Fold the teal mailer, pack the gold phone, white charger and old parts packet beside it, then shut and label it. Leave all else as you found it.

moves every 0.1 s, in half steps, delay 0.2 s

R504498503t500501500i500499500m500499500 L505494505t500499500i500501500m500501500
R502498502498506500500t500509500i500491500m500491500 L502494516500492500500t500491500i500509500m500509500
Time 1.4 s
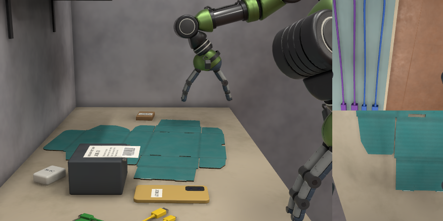C513 R533565575500600500400500499126t500425646i512574647m488574647e596478581 L564565380500600500600500501126t500575645i512426647m488426647e603464427

R502500502496516499500t500512500i500488500m500488500 L497492536502482500500t500488500i500512500m500512500
R500500502494528497500t500511500i500489500m500489500 L488490557504470501500t500489500i500511500m500511500
R500500500491540495500t500510499i500490499m500490499 L477492576506460501500t500489500i500511500m500511500
R502498500491546495500t500511500i500489500m500489500 L465494592506454501500t500489500i500511500m500511500
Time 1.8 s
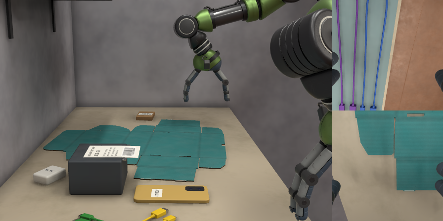C513 R533565574501600499400501504112t500435646i512564647m488564647e596477582 L563565382500600501600500507113t500566646i512436647m488436647e604466428

R502496500489550492500t500511500i500489500m500489500 L457496605506450499500t500489500i500511500m500511500
R500494500489550492500t500512500i500488500m500488500 L451496614508448497500t500489500i500511500m500511500
R500494500489550492500t500511500i500489500m500489500 L448496622508448497500t500489500i500511500m500511500
R502492500489550492500t500511500i500489500m500489500 L447496630510450497500t500489500i500511500m500511500
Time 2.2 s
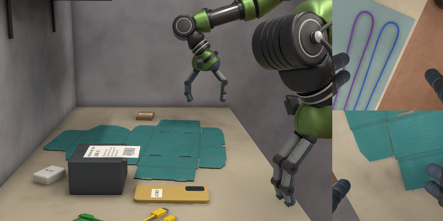C513 R533565574503600494404505528087t500447646i512551647m488551647e594476584 L557564396500600503595499532088t500553646i512448647m488448647e604470434

R504490501489550490500t500511500i500488500m500488500 L446496634510450497500t500489500i500511500m500511500
R506486503487550490500t500512500i500488500m500488500 L448494636511450495500t500489500i500512500m500512500
R506482501487550490500t500512500i500488500m500488500 L450494638511450495500t500488500i500512500m500512500
R508482503487548490500t500512500i500488500m500488500 L454492639511450494500t500488500i500512500m500512500
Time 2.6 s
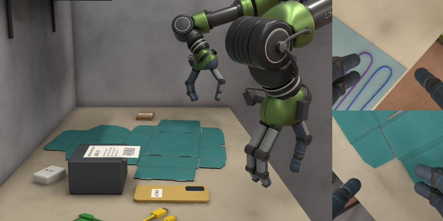C513 R532564574505599487416511553060t500460646i512538647m488538647e594476588 L547565416500600508582496557062t500540646i512461647m488461647e601471440

R510480503487548490500t500513500i500488500m500488500 L460492640513450494500t500487500i500513500m500513500
R510476503487548490500t500513500i500487500m500487500 L466486639515450494500t500487500i500513500m500513500
R512474504488548488500t500504500i500498500m500498500 L474482636517450492500
R514472504486548488500t500508497i500493498m500493498 L485476633518450490500t500491497i500506498m500506498
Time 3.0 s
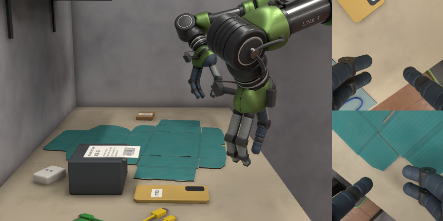C513 R533561574506598479434520572032t500475646i512524647m488524647e599480591 L539564438501599514563489577033t500526646i512475647m488475647e601475448

R515470506486550488500t500505500i500495500m500495500 L492470628520452489500t500495500i500504500m500504500
R515470506486550488500t500508497i500493498m500493498 L501464621520454489500t500492497i500506498m500506498
R515472506486548488500t500514494i500488496m500488496 L506460614522454487500t500487494i500511496m500511496
R515472506486548488500t500500501i500498500m500498500 L511460605522454487500t500498499i500502499m500502499
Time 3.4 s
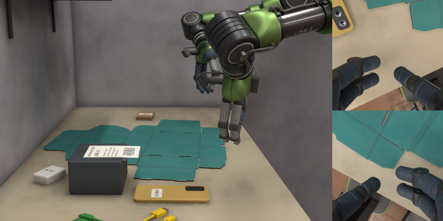C513 R535557574506595470457529586016t500484645i512517646m488517646e606485594 L536560460501597523540479589016t500516645i512483646m488483646e606482457

R515474506488546488500t500503500i500497500m500497500 L515460595524454487500t500495499i500504499m500504499
R513478506488544488500t500493503i500505502m500505502 L515464579522458487500t500508504i500495503m500495503
R511482506489538490500t500496502i500503502m500503502 L515468565522464487500t500501501i500500501m500500501
R508486503491528493500i500503501m500503501 L512476546518474490500t500507503i500497502m500497502
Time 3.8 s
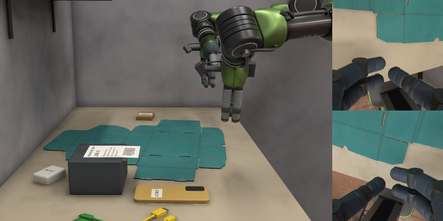C513 R536553575503593462483538591006t500489644i512512645m488512645e614490595 L537554476501594534514466593003t500509642i512489644m488489644e615489463

Rt500498501 Li500498501m500498501
hold
R502498500
L502498500500498500500
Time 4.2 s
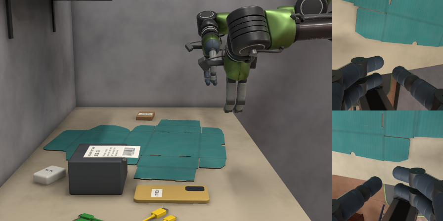C513 R537551576501591458498542591013t500485645i512515646m488515646e620493596 L539551484500591542500458591012t500515645i512486646m488486646e621493466

hold
L504498501
hold
hold
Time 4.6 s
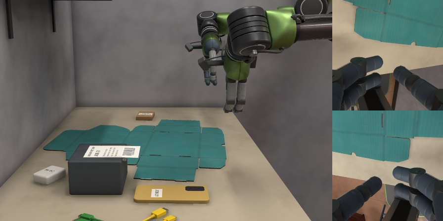C513 R537551576501591458499542591013t500484645i512515646m488515646e620493596 L539550484500591542499458591013t500516646i512486647m488486647e622493466

hold
hold
R504498501
hold
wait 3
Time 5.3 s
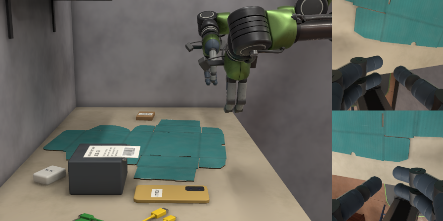C513 R538551576501591458499542591013t500484645i512515646m488515646e620493596 L539551484500591542499458591013t500516646i512486647m488486647e622493466

B503501499
B509502497
B518505495
B527507493
B536509491
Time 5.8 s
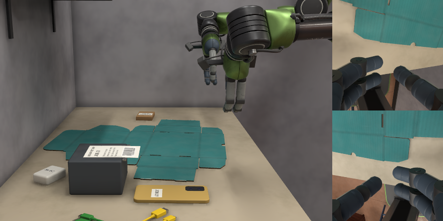C513 R537550576501591458499542591013t500484645i512515646m488515646e619493596 L538550484500591542499458591013t500516646i512486647m488486647e620493466

L496502498 B542510489
B546512487
B548512486
B550512486
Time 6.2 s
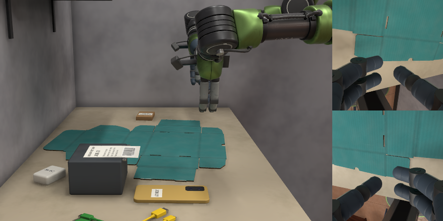C513 R523551576500591458501542591013t500484645i512515646m488515646e605493594 L521550484501591542501458591013t500516646i512486647m488486647e603493463

B549512487
B546512487
B542511488
B537509490
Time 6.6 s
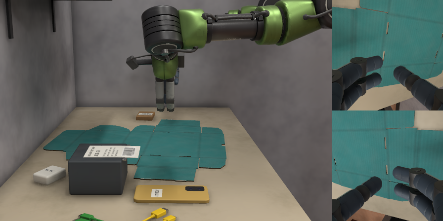C513 R503551577498591458505542590013t500484645i512515646m488515646e587493591 L497550485503591542505458591013t500516646i512486647m488486647e579494461

B530507492
R506496500 B522505494
B513503496
hold
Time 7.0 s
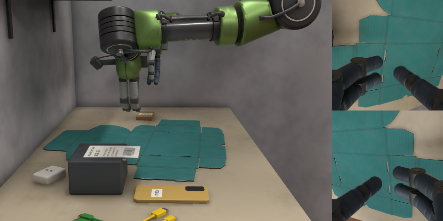C513 R487551578497591458508542590013t500484645i512515646m488515646e572493590 L479551487504591542508458590013t500516646i512486647m488486647e561494460

hold
hold
hold
hold
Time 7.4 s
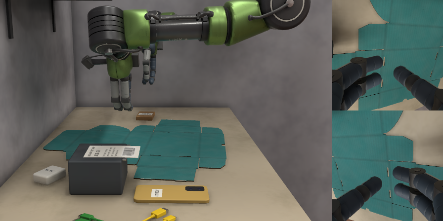C513 R485550579496591458509542590013t500484645i512515646m488515646e570494590 L476550488505591542509458590013t500516646i512486647m488486647e557494460

hold
R500506500e498506500 L500506500e498506500
R504518500e498520500 L504518500e498520500
R506536500e498536500 L506536500e498536500
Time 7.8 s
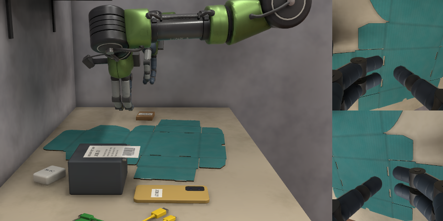C513 R485551579496591458509542590013t500484645i512515646m488515646e569493590 L476550488505591542509458590013t500516646i512486647m488486647e557493460

R504552500e496546502 L506552500e496546500
R502558500e494552502 L502558500e494552500
R500552500e496554502 L500552500e496554500
R500536500e498542500 L500536500e496542500
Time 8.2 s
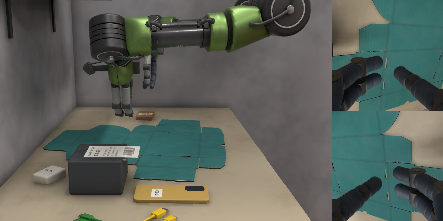C513 R485556579496591458509542590013t500484645i512515646m488515646e569498590 L476555488504591542509458590013t500516646i512486647m488486647e557498460

hold
hold
hold
hold
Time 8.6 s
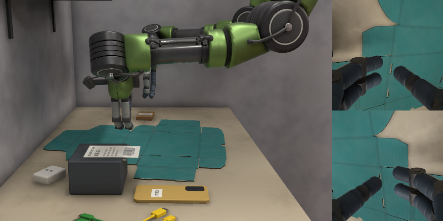C513 R485562579496591458509542590013t500484645i512515646m488515646e569505590 L476562488505591542509458590013t500516646i512486647m488486647e557505460

hold
hold
R502500500 L504504500t500504500i500495500m500495500
R502500498 L506508502502498502500t500513500i500487500m500487500
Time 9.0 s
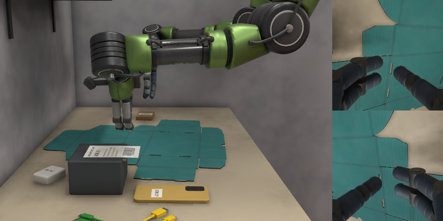C513 R485563579496591458509542590013t500484645i512515646m488515646e569506590 L476563488504591542509458590013t500516646i512486647m488486647e557506460

R502502498 L510512504504498502500t500521500i500479500m500479500
R502504498 L510516506506498502500t500526500i500474500m500474500
R502504498 L510518508506498502500t500526500i500473500m500473500
R502506498 L510518508506498502500
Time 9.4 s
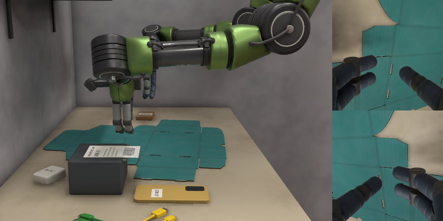C513 R485563579496591458509542590013t500484645i512515646m488515646e569506590 L477564488504590543508457590034t500527646i512475647m488475647e558506460

R502506498 L508514510t500510499
R502508500 L506512510504498500500
R500508500 L506508512
R500508498 L504506512
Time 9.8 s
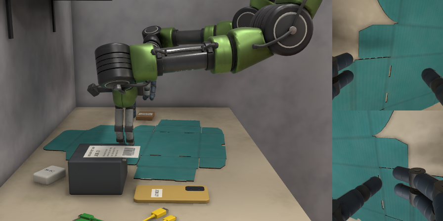C513 R485564578496591458509542590013t500484645i512515646m488515646e569505590 L478567489502589545508455589085t500551646i512450647m488450647e559507460

R500510498 L502504512
R502510498 L500502512
R502510498 L500500512498500502500
R502512498500502500500 L498498512498502500500
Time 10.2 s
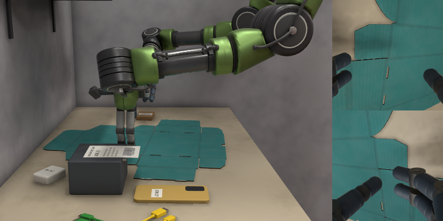C513 R485566578496591458509542590013t500484645i512515646m488515646e569505590 L478568491502589546507454588087t500553645i512449647m488449647e559507461

R500512498 L498498512498502500500
R500514498 L496498512498502500500
R500514498 L498500510
R500516498 L496502508496502500500
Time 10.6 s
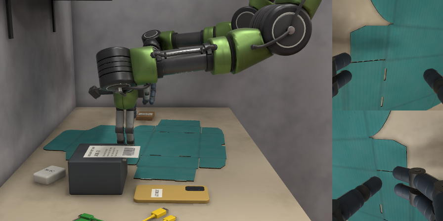C513 R485568578496591458509542590013t500484645i512515646m488515646e568505590 L477568493503589546508454589087t500553645i512449647m488449647e559507462

R500516498 L496504508
R502518498 L496506506
R502520498 L496508504498502500500
R502522498 L498512502
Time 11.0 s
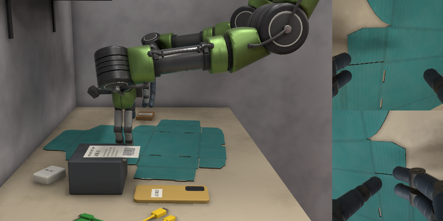C513 R484570578496591458510542590013t500484645i512515646m488515646e567505590 L477569495503590544509456589087t500553645i512449647m488449647e557506462

R502526500 L498518500496502500500
R500528500 L498524498
R500532500 L498528496
R500536500 L498534494
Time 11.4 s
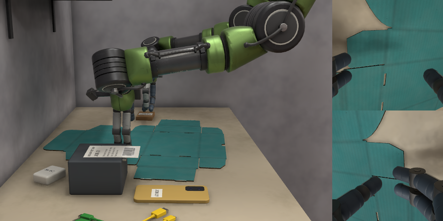C513 R484574578496591458510542590013t500484645i512515646m488515646e566504590 L476571495504590543509457590087t500553645i512449647m488449647e555505462

R502542500 L500540496
R502546498 L502544498
R502542500 L502540498
R502534500 L502534500
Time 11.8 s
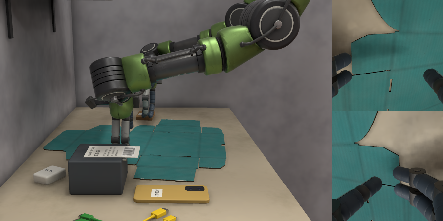C513 R484580578496590458510543590013t500484645i512515646m488515646e563502591 L475576495504591542510458590087t500553645i512449647m488449647e553504462

R502520500
L502510500500500500500
hold
Ri500501501m500501501 Li500498500m500498500
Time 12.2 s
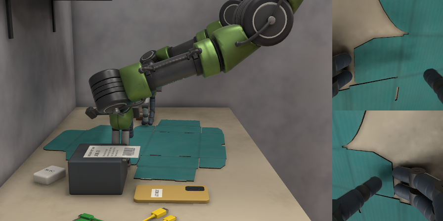C513 R484586578496590458510543590012t500484645i512514646m488514646e559499593 L475582494504591542510458590086t500553645i512450647m488450647e550502462

Ri500502501
Ri500502502m500502502 Li500497500m500497500
Ri500503502m500503502
R502500492 L504504508i500496500m500496500
R500498488i500504502 L504502512
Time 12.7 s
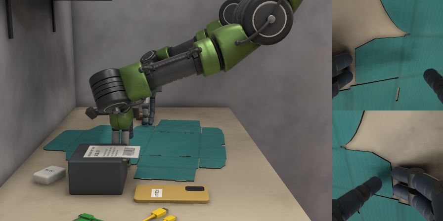C513 R484586578496591458509542590011t500484645i512513646m488513646e558499593 L475582494504591541509459591086t500553645i512450647m488450646e549502462

R501498482m500504501 L503500518i500496500m500496500
R501498480m500504501 L503500518
R500494484 L504496516
R502490490i500503501 L504492510m500500501
